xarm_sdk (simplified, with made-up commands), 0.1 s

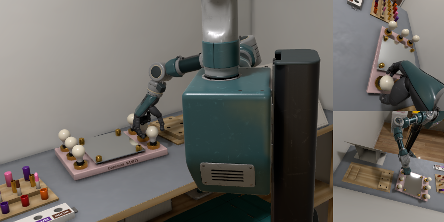R 386 -573 92, -24 -8 -97, 91 32 -25, 58, tips 15 10 124, 24 83 125, 6 83 125, -10 40 66, -21 39 59. Base. Camera -60 856 677, 25 -91 -32, -97 -24 -7
arm.set_servo_cartesian([385.6, -573.3, 92.2, -165.3, 0.0, 109.1])
arm.set_gripper_position(514)
arm.move_thumb(14.5, 10.1, 124.3)
arm.move_index(23.8, 83.0, 125.3)
arm.move_middle(6.5, 83.4, 125.5)
arm.move_ring(-10.1, 40.4, 66.1)
arm.move_little(-21.0, 38.9, 59.4)
base.move(0.0, 0.0, 0.0)

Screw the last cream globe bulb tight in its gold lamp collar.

arm.set_servo_cartesian([385.4, -572.6, 92.4, -165.3, -0.1, 138.6])
arm.set_gripper_position(516)
arm.move_thumb(14.7, 9.4, 124.3)
arm.move_index(23.7, 82.8, 125.3)
arm.move_middle(6.5, 83.6, 125.5)
arm.move_ring(-10.2, 40.4, 66.2)
arm.move_little(-20.6, 39.0, 59.4)
base.move(0.0, 0.1, 0.0)
